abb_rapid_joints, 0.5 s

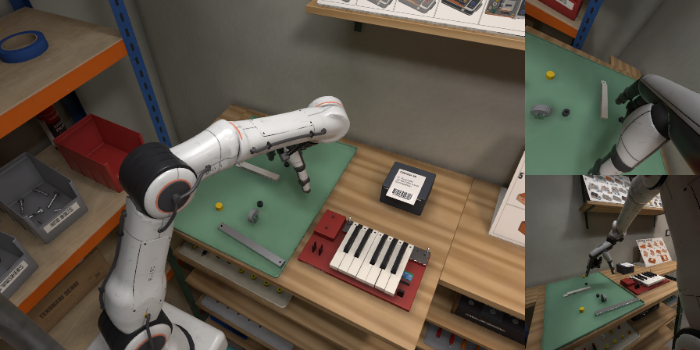R joints 21 19 91 16 84 -124, 621 -73 990, 2 1 -100, 44 90 1, 99, tips 21 -15 175, 21 148 176, 9 62 105, -14 57 94, -30 56 85. Torso joints 443. Base. Camera -86 -450 1801, 58 38 -71, 47 -88 -9
MoveAbsJ [21.5,19.5,90.6,15.9,84.0,-123.7], vmax, fine, tool0;
g_MoveTo 98.7;
Set_thumb [20.8,-15.1,175.0];
Set_index [21.1,147.9,176.3];
Set_middle [9.0,62.1,105.2];
Set_ring [-14.1,57.0,93.8];
Set_little [-30.0,55.5,84.6];
Set_torso [443.1];
Set_base [0.0,0.0,0.0];

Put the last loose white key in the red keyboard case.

MoveAbsJ [9.9,30.3,78.6,12.1,92.2,-132.5], vmax, fine, tool0;
g_MoveTo 99.0;
Set_thumb [21.1,-15.8,174.9];
Set_index [21.1,148.4,176.3];
Set_middle [9.0,62.2,105.2];
Set_ring [-13.8,57.2,94.0];
Set_little [-30.0,56.0,84.1];
Set_base [-0.1,-0.1,0.0];
